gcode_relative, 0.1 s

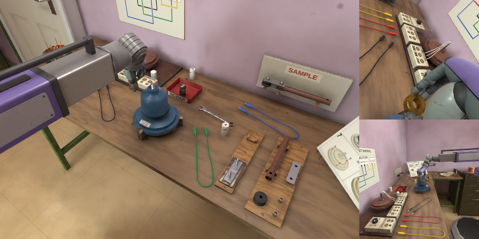R 721 73 164, 1 -1 -100, 67 74 0, 26, tips 15 26 122, 24 67 123, 6 67 122, -8 28 67, -17 30 58. Camera 220 -477 696, 59 41 -70, 56 -83 -1

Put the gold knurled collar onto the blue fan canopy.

G91 G1 X0.6 Y-18.8 Z15.3 A0.2 B0.2 C3.0 S11.0
